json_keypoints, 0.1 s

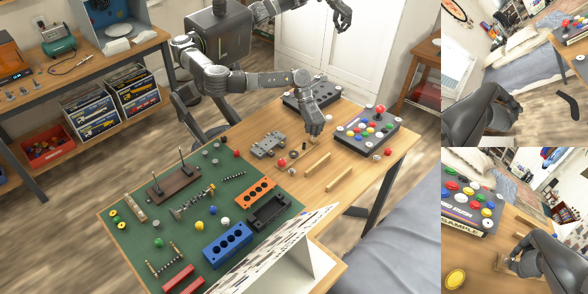R 655 -60 856, -1 0 -100, 97 -26 -1, 0, tips 15 37 125, 17 56 126, 6 43 73, -10 40 65, -21 39 59. L 369 462 993, 0 -1 -100, -95 -30 0, 0, tips 13 -46 121, 25 -48 125, 6 -55 126, -10 -42 61, -22 -40 55. Base. Camera 1192 -866 1735, -59 40 -70, 63 77 -10
{"right": {"points": [655.8, -59.4, 976.1, 645.3, -57.1, 856.2, 664.7, -62.2, 856.0], "thumb": [15.2, 36.8, 124.9], "index": [16.6, 56.2, 126.1], "middle": [6.2, 43.4, 73.3], "ring": [-10.0, 40.3, 65.3], "little": [-21.5, 39.2, 58.9]}, "left": {"points": [368.7, 462.8, 1112.8, 359.7, 459.1, 992.8, 378.7, 465.2, 992.8], "thumb": [12.6, -45.7, 120.9], "index": [24.7, -47.7, 124.9], "middle": [5.8, -54.5, 126.2], "ring": [-10.1, -41.7, 60.8], "little": [-21.7, -40.2, 55.0]}, "base": [0.0, 0.0, 0.000]}

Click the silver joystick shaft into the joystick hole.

{"right": {"points": [655.9, -59.3, 976.1, 645.4, -57.0, 856.1, 664.7, -62.1, 856.0], "thumb": [16.2, 51.8, 119.5], "index": [18.4, 41.8, 119.8], "middle": [6.2, 43.4, 70.2], "ring": [-10.0, 40.0, 62.9], "little": [-20.3, 39.2, 56.7]}, "left": {"points": [368.7, 462.8, 1112.9, 359.5, 459.0, 992.8, 379.0, 465.3, 992.9], "thumb": [13.5, -44.0, 122.1], "index": [25.0, -47.9, 124.9], "middle": [5.7, -52.5, 125.2], "little": [-21.0, -40.2, 54.2]}, "base": [0.0, 0.1, 0.000]}
